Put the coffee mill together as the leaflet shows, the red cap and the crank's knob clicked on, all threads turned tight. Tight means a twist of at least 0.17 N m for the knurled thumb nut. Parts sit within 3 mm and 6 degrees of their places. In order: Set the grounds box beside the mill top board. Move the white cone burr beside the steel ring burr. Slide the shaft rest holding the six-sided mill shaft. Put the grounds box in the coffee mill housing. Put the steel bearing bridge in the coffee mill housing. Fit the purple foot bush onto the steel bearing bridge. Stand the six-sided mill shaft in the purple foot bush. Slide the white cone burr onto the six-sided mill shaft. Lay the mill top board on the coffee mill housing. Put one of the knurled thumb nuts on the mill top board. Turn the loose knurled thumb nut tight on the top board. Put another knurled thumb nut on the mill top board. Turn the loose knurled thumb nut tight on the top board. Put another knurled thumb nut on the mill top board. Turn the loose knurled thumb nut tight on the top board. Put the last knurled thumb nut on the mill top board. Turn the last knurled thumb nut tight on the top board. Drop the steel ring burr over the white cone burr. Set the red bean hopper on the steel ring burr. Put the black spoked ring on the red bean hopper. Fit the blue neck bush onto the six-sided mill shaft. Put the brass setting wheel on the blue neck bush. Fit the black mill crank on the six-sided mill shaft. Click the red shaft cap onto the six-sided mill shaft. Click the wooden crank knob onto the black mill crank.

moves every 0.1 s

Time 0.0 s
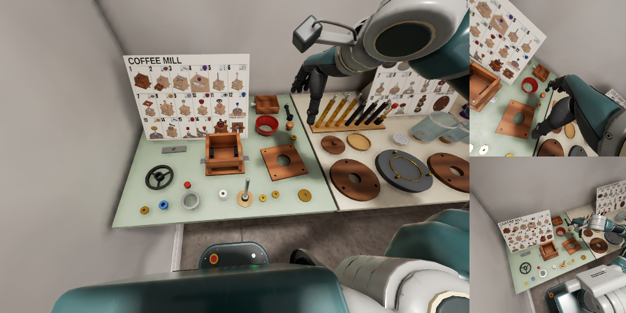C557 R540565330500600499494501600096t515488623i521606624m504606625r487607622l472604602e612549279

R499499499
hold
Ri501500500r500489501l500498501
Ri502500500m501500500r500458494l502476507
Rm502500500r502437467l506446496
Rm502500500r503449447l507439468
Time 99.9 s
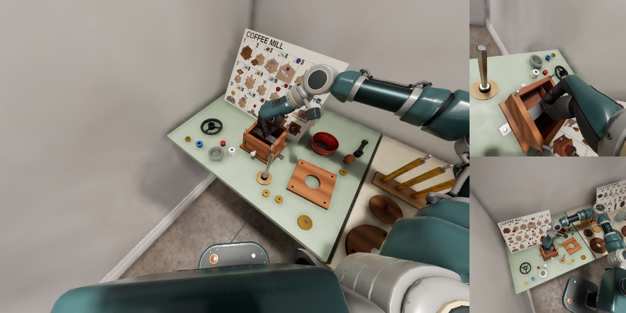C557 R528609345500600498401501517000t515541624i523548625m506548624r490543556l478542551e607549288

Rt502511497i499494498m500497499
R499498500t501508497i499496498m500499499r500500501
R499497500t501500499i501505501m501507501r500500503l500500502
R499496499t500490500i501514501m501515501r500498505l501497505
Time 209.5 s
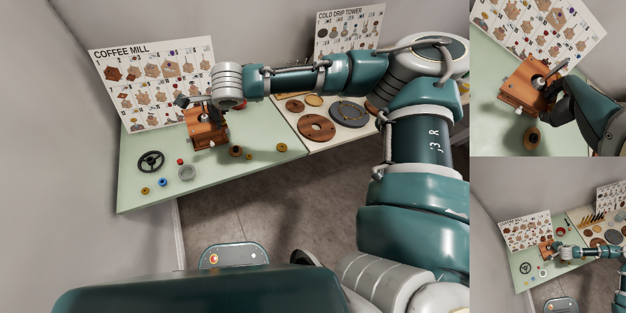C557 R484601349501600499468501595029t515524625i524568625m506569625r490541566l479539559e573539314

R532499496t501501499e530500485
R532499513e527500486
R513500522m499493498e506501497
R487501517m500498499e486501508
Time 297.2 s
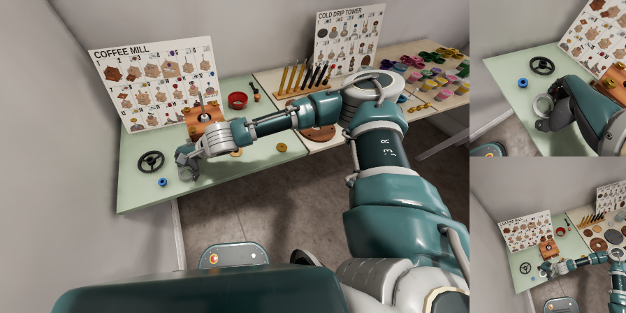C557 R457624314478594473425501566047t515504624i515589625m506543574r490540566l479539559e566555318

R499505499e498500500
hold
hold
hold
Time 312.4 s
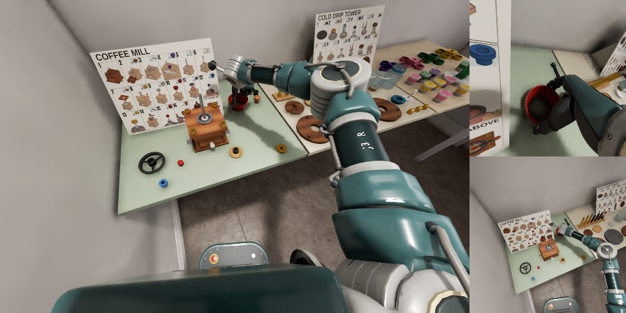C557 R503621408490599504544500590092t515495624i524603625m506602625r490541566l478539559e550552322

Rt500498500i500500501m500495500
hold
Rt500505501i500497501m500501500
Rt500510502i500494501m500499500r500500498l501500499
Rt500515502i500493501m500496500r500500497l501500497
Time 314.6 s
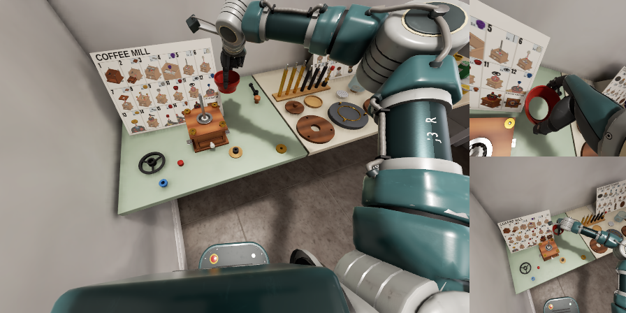C557 R491581388489599500505501600090t515495624i524600625m506600625r490542556l478541551e564529315

R474463460499481500500
R472467458499482500500
R469474456499484500500
R468481456499485500500
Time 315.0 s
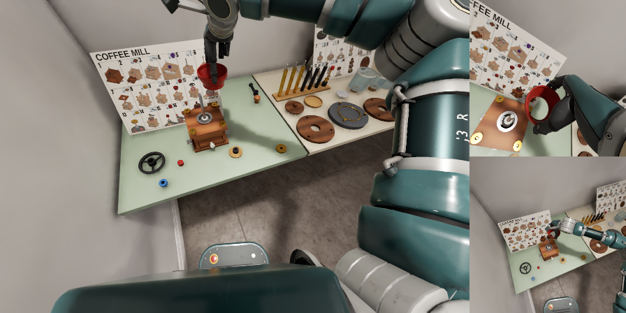C557 R480568372490599496479501598090t515495624i524600625m506600625r490542556l478541551e565523312

R472491462499489500500e494492499
R479499472500493500500e496494499
R488503484
R495504494
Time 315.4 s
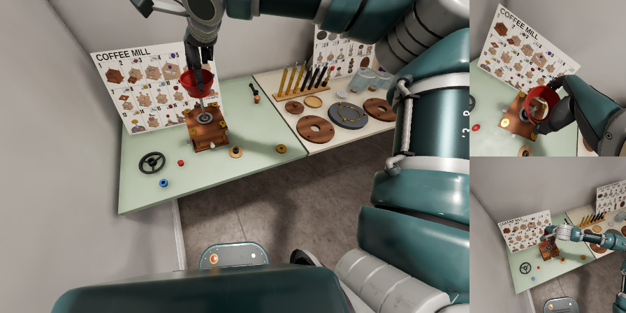C557 R471566360490599495468502595090t515495624i524600625m506600625r490542556l478541551e563521312

R499503499
hold
hold
hold
hold
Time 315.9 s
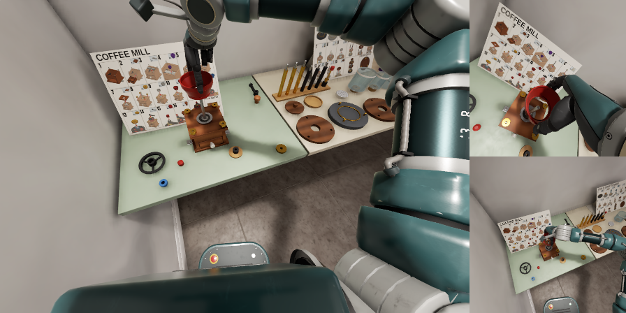C557 R471567360490599495468502595090t515495624i524600625m506600625r490542556l478541551e563521312

R499515499
R499531499
R499541499t499512502m500494501r499501500
R499539500e501517506
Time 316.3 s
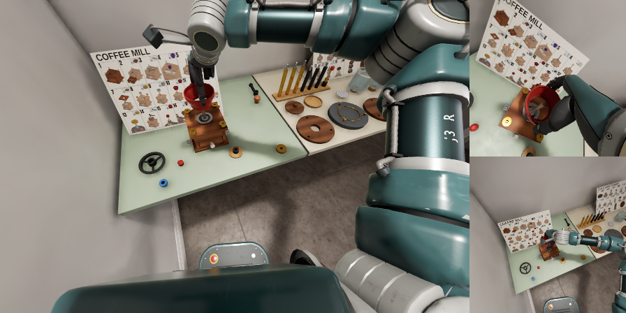C557 R471577360490599495468502595090t514495624i524600625m506600625r490542556l478541551e563526314

R499539499e500515505
R499537498
R499526498
R499512499
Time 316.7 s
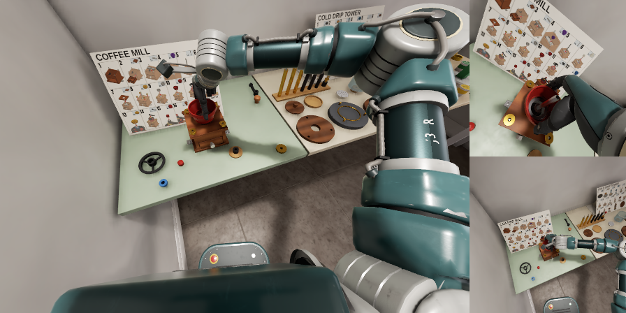C557 R471592360490599495468502595090t514495624i524600625m506600626r490543556l478541551e563532316

R499504499
R499503499
R499504499t501512501
R499504499
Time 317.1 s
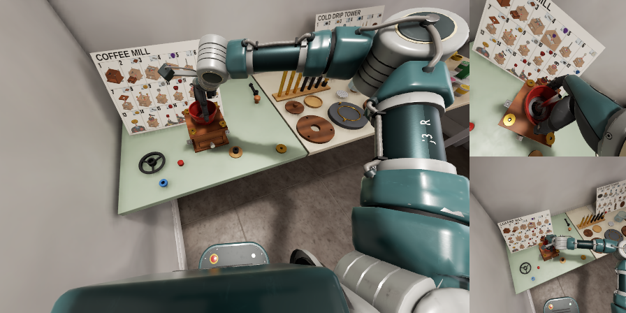C557 R471594360490599495468502595090t514495624i524600625m506600626r490543556l478541551e563533316

hold
R499500499
hold
hold
R499500499
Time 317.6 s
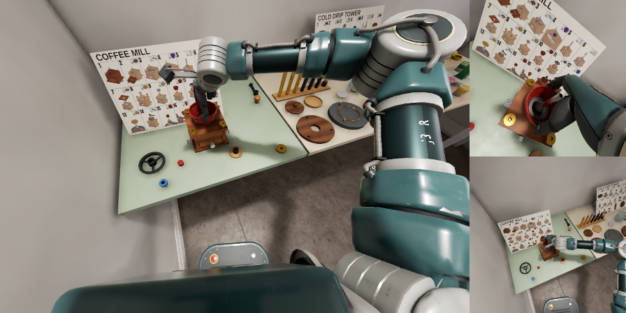C557 R471595360490599495468502595090t514495624i524600625m506600626r490543556l478541551e563534316

R499501499
R499502499
R499502499
Rt502512502i499493501
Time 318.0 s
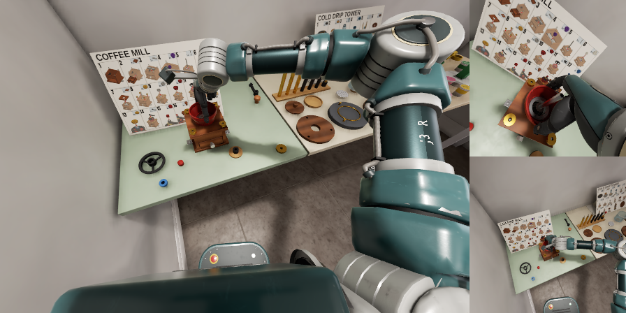C557 R471595360490599495468502595090t514495624i524600625m506600626r490543556l478541551e563534317

R500501499
hold
hold
R499500499t500509502i500495501m500496500
R499499500t500503500i500498500m500499500
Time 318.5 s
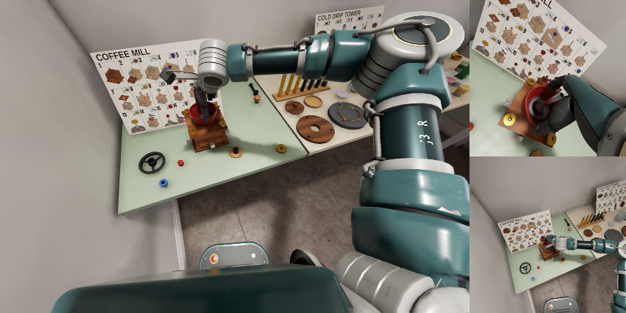C557 R471595360490599495468502595090t515494624i524599625m506599626r490543556l478541551e563534317

Rt500499500i500501500m500501500
R499497499t500499500i500502500m500502500
R499492498t500499500i500502500m500502500
R499487498t500498500i500502500m500503500
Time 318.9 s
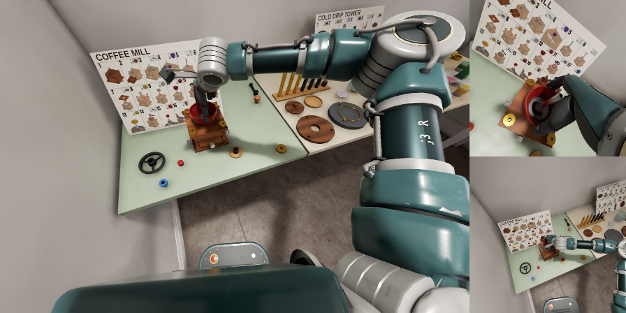C557 R471595360490599495468502595094t515492624i524601625m506601626r490543556l478541551e563534316

R499485499t500496499i500504499m500504500r500499501l500499501
R499485500i500503500r500498504l500499504
R499489499t500499500m500501500r500499503l500499503
R499494499r500499507l501499506
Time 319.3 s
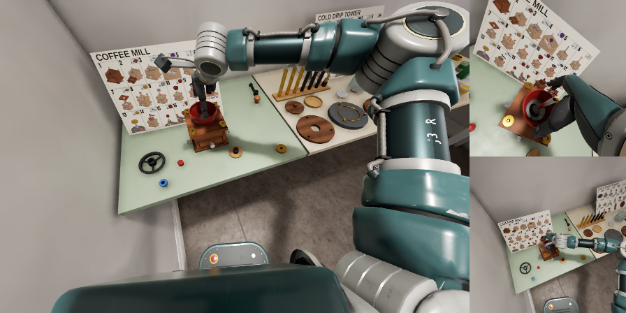C557 R471589360490599495468502595096t515489623i524605624m506605626r490541559l478540554e563531316

hold
R500499499i500499500l501499504
Rr500500502
R499499499r500500502
hold
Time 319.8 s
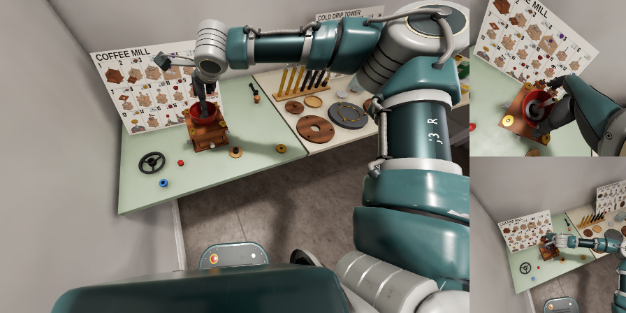C557 R471588360490599495468502595096t515489623i524604624m506605626r490540566l479539559e563531316

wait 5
R499501499
hold
hold
hold
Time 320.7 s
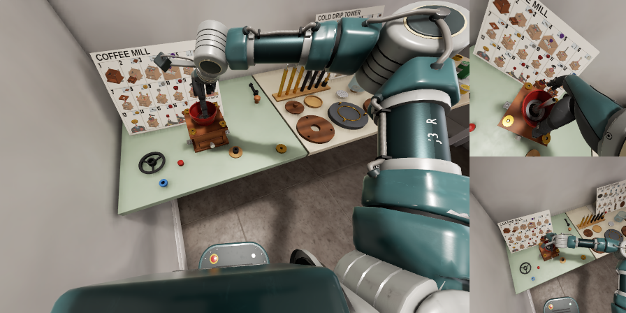C557 R471588360490599495468502595096t515489623i524604624m506605626r490540566l479539559e563531316

R487491502500497500500t500502501i500494501m500498500e489495502
R473483504500494500500t500508501i500488501m500492500e477492504
R456484495501489499500t500512501i500486501m500489500
R447494483501485498500t500512501i500488500m500489500
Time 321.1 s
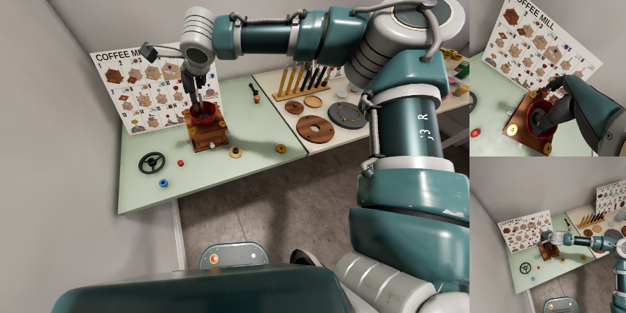C557 R462584361491599494461502592085t515495624i524593626m506597626r490540566l479539559e555529317

R445506472502481498500t500508500i500489500m500489500
R449516466502479498500i500489500m500488500e464508506
R454524462503478498500t500502498i500488500m500488500e468512505
R458530462503477498500t500507500i500495500m500488500e470515504
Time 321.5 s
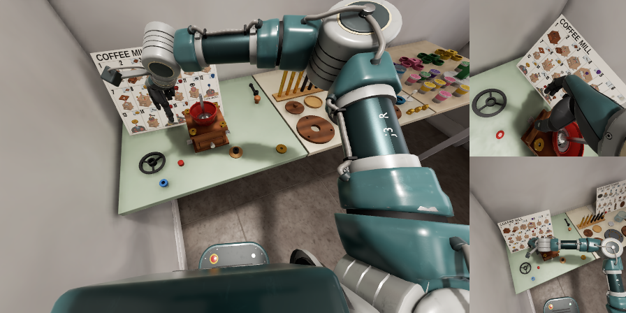C557 R441589348496600495436501577062t515504625i524579626m506583626r490540566l479539559e541532320

R461537463502478498500t500511500i500495500m500495500
R465541465502479499500t500511500i500497500m500494500
R468546466502480499500t500510500
R473547470502483500500t500504499i499495499m500494499e476541502
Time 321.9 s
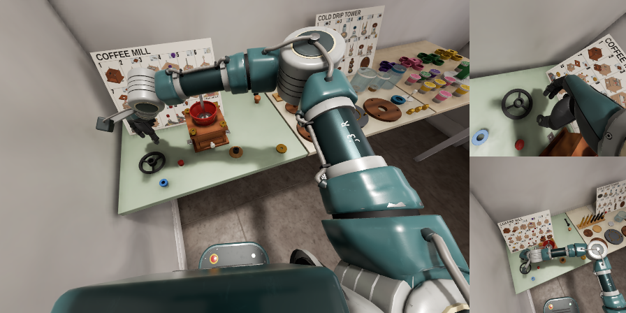C557 R426606334500600497416501554043t515516625i524574626m506574626r490540566l479539559e529542321

R480542477502489500500t501523495i499487497m500487496r500500498l500501498e484550502
R487534485501494500500t500502500i500501500m501500500r500499500l500500501e492550500
R493521492m500504501r500500501l500500501e496537498
R498512497r500500501e500525498
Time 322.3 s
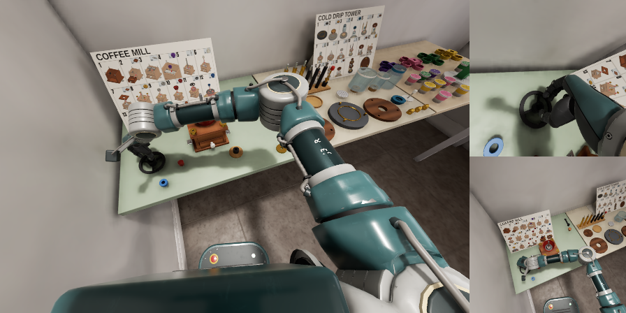C557 R420619327501600499410501544027t516527623i523569625m506568624r490540566l478539559e524560321

Re501514499
hold
hold
R500499499
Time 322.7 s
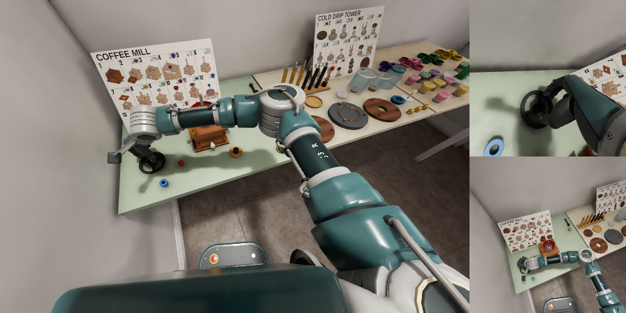C557 R420621327501600499410501544038t515520625i524574625m506573625r490540566l478539560e524563321

R500500499
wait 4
R501500500
hold
hold
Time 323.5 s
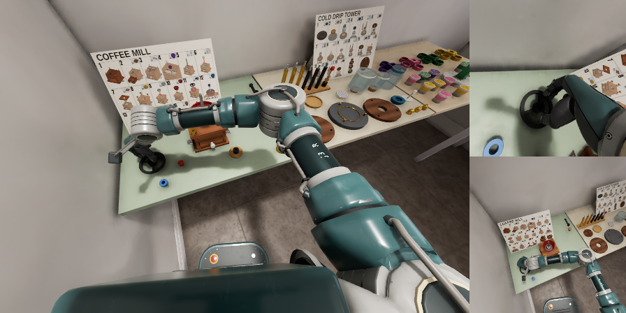C557 R420621328501600499410501544038t515520625i524574625m506573625r490540566l478539560e524564321

hold
R501505499e502510499
R501510498e502517498
R501514498e502521497
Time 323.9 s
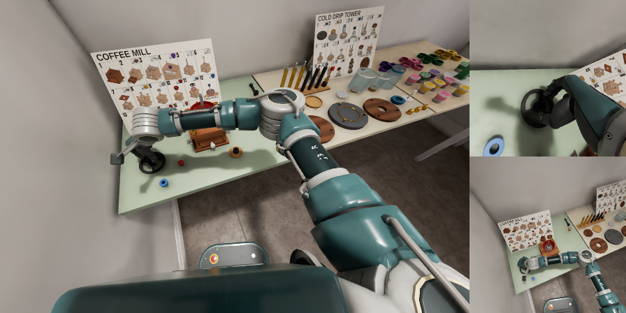C557 R421624327501600499410501544038t515520625i524574625m506573625r490540566l478539560e525567321

R500512499501501500500e501517497
R500509499e501515497
R500504499e501513497
Re501506499
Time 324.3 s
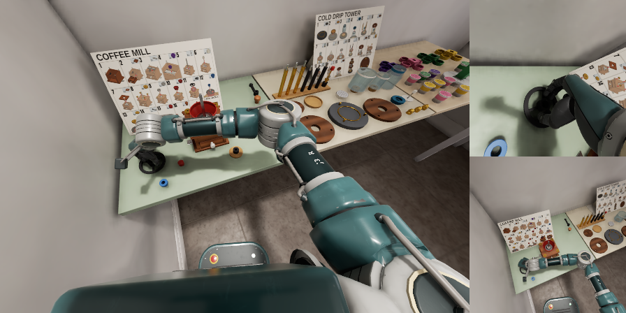C557 R421627327501600500411501545038t515520625i524574625m506573625r490540566l478539560e525573319

hold
R500500499
R500500499
Rt500504500i500497500m500497500
Rt500506500i500495500m500495500
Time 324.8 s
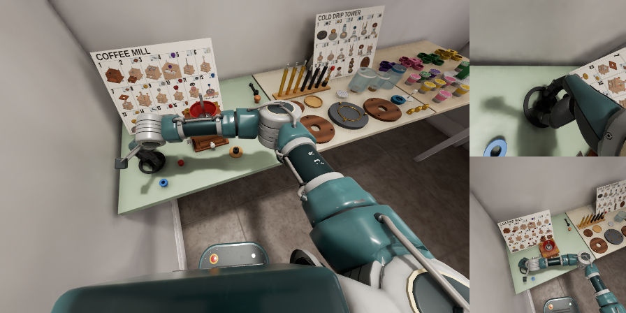C557 R421627327501600500411501545035t515522625i524572625m506572625r490540566l478539560e525573319

Rt500506500i500495500m500495500
Rt500505500i500495500m500495500
Rt500505500i500495500m500495500
Rt500505500i500495500m500495500
Rt500502499i500499499m500499499
Rt500508498i499497499m500497499r500500498l501500499
Rt501514496i499495498m500495497r500500497l501500497
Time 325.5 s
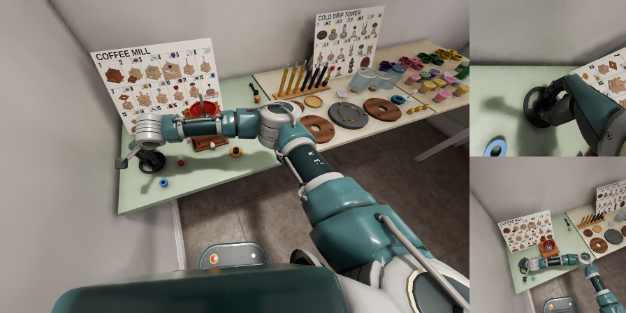C557 R421627327501600500411501545024t515528624i524567625m506566625r490540565l479539559e525573319

Rt501515496i499493499m500494498r500500497
Ri499492498m500493497r500500497l501500497
Rr500500497l501500497
Rr500500497
Rm500493498r500500497l500500498
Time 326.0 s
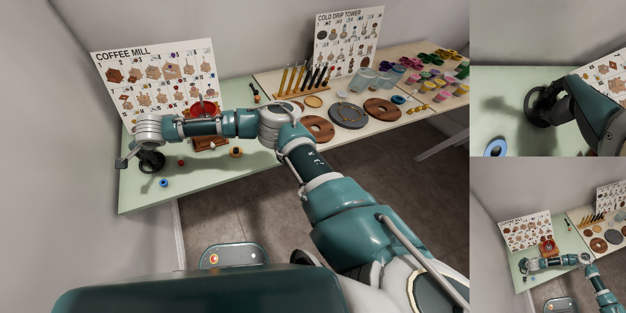C557 R421627327501600500411501545022t515529624i524566625m506566625r490540561l479539555e525573319

Rr500501497l500500498
R500497499
R502485501r500501498l500501498
R505471504500501500500
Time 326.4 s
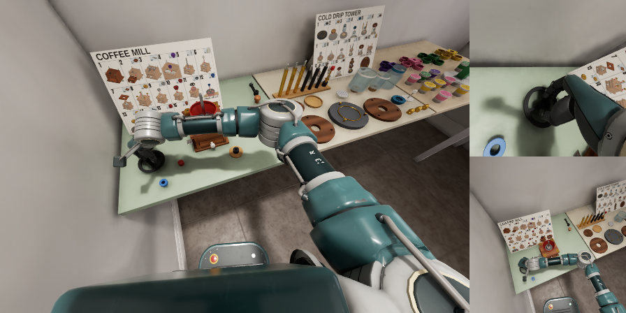C557 R421623328501600500411501545022t515528624i524566625m506565625r490541558l479540552e525572320

R511457509500506501500
R517449512500511501500r500501499l500501499
R523446516500515500500e517468506
R526448517500517499500
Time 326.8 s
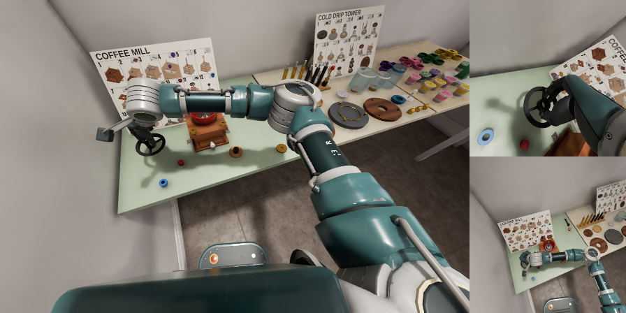C557 R429603334500600499419500559022t515528624i524566625m506565625r490542557l478541551e531561322

R530451518500519499500r499501499l500501499
R533453519500519500500
R536457521501520500500
R538460523500520500500
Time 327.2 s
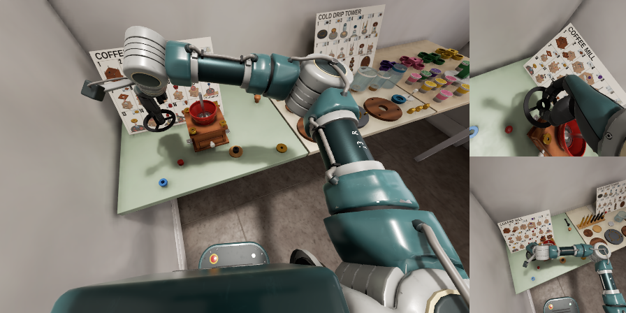C557 R443584342500600500439500579022t515528624i524566625m506565625r490542556l478542551e539550323

R541465524500519499500e524478498
R544469526500518499500e526481497
R546475527500517500500e528486496
R546483528500515500500e528492495
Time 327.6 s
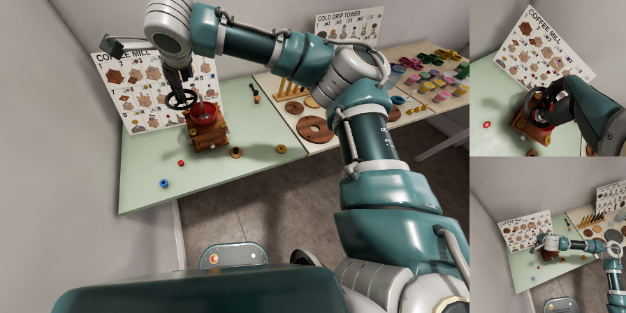C557 R461574353499600500461500592022t515528624i524566625m506565625r490542556l478542551e550544321

R539491524501511499500e525496495
R528498518501506499500e519501496
R514503509
R504504503
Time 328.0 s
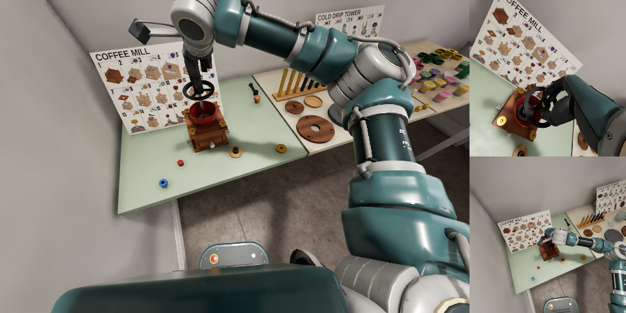C557 R471573360500600500468500595022t515528624i524566625m506565625r490542556l478542551e558543320

R499503499
hold
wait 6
R498499498
hold
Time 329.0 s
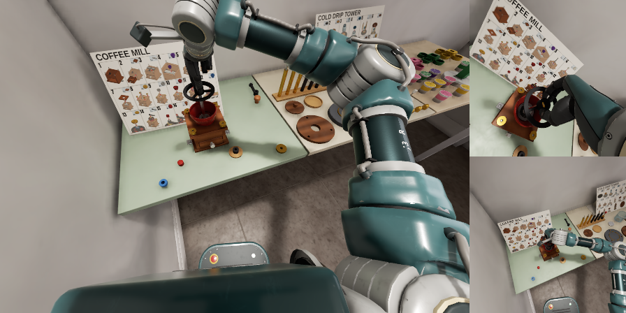C557 R471573360500600500468500595022t515528624i524566625m506565625r490542556l478542551e559544320

hold
hold
R500514499
R500528499
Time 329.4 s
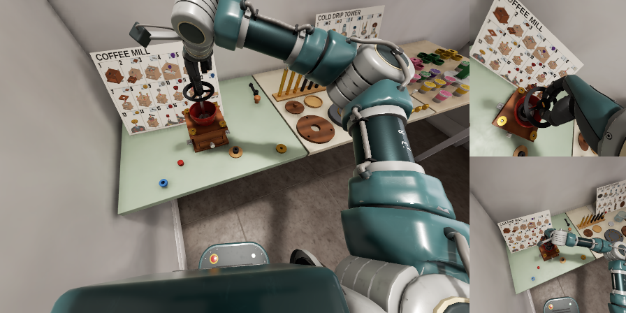C557 R471573360500600501468499595022t515528624i524566625m506565625r490542556l478542551e559544320

R499537499
R499534499t502514496r500501500
R499524498
R499511499
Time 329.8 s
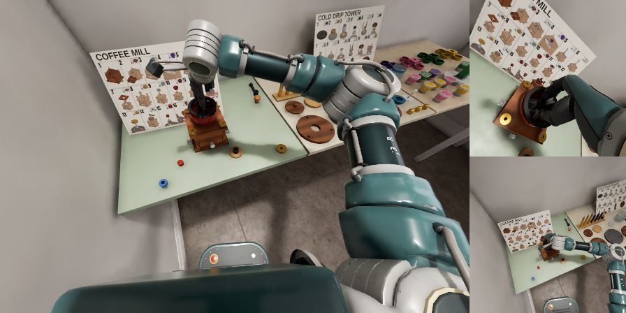C557 R471588359500600500468500595022t516529624i524566625m506565625r490543556l478542551e560552320

R498504500
R498503500
R498502499
R498501497e500498500
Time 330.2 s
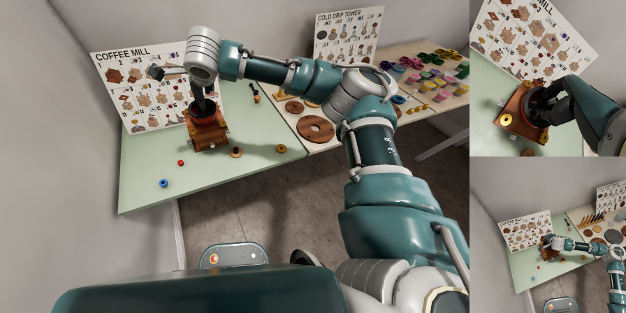C557 R471590360500600500468500595022t516529624i524566625m506565625r490543556l478542551e560553320

R500500496
R501500497
R502500499
R501500501
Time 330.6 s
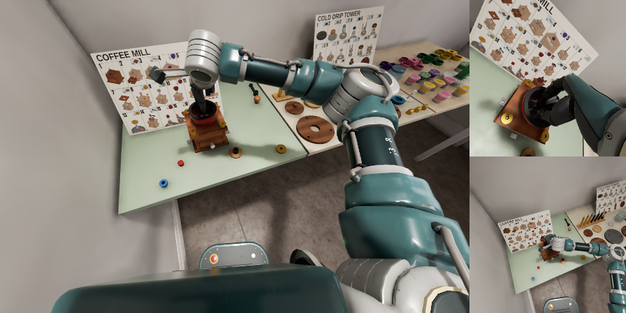C557 R472591359500600500468500595022t516529624i524566625m506565625r490543556l478542551e561553320

R499500502
R497500501
R497501499
R499501497
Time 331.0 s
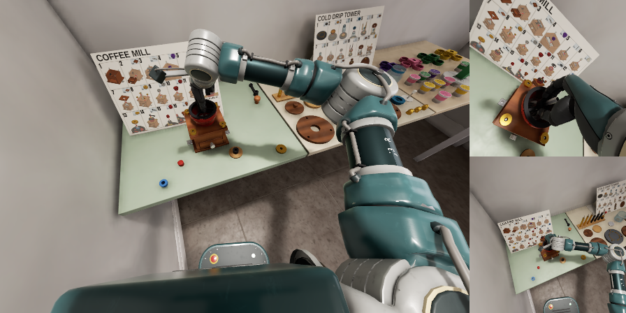C557 R471591360500600500468500595022t516529624i524566625m506565625r490543556l478542551e560553320

hold
hold
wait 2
R500500499
R500501499
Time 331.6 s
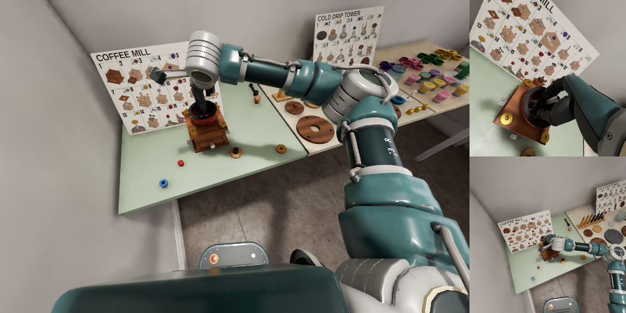C557 R472592360500600500468500595022t516529624i524566625m506565625r490543556l478542551e561553320

R500502499
R499502499
hold
Rt500514496
hold
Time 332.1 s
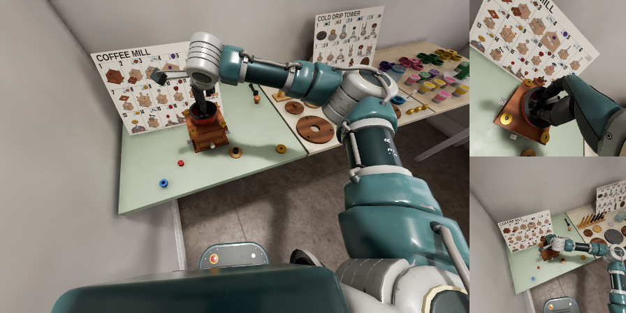C557 R472592360500600501468499595022t516529624i524566625m506565625r490543556l478542551e561554320

Rt500510497i499495499m500495498
Rt500504499i500498499m500498499
R499500499t501500500i500501500m500501500
R499499498t501499500i500502500
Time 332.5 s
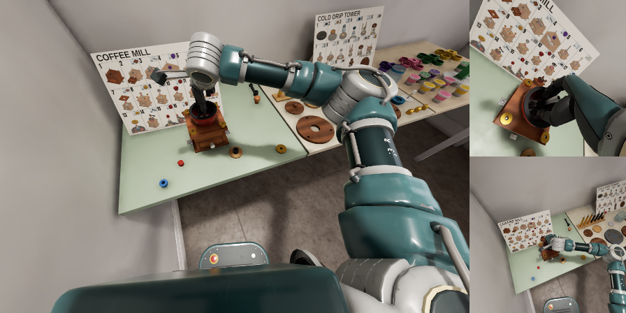C557 R471592360500600500468500595025t516527624i524567625m506566625r490543556l478542551e561554320

R499498498t501498500i500502500m500502500
R499493499t500498500i500502500m500502500
R499487499t500495500i500504500m500505500r500499501l500499501
R499480499t499496500r500500503l501497503
